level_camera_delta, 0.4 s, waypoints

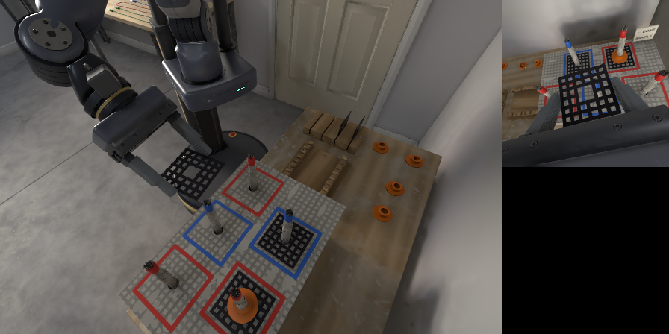R -118 285 226, 64 67 -37, -47 -3 -88, 78. Base. Camera 609, -5 79 61, 100 6 0

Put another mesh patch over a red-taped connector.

R374510417501517494493 B500500500
